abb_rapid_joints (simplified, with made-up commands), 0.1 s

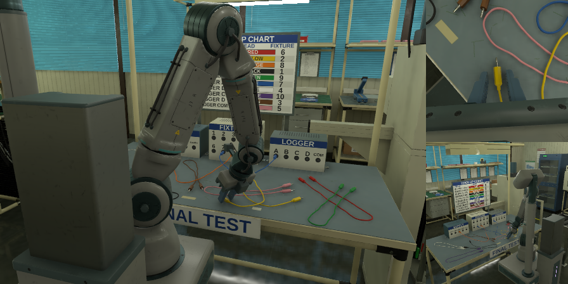R joints 64 19 30 140 47 29 -128, 386 -109 18, 33 38 -87, 76 -65 0, 28. Torso joints 414. Base. Camera -499 -311 466, 93 26 -28, 27 -96 0
MoveAbsJ [64.4,18.8,29.7,140.1,46.6,29.2,-127.9], v10, fine, tool0;
g_MoveTo 28.0;
Set_torso [414.1];
Set_base [0.0,0.0,0.0];

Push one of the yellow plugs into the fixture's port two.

MoveAbsJ [64.7,19.0,29.9,140.2,46.8,28.8,-128.2], v20, fine, tool0;
Set_base [0.1,0.0,0.0];
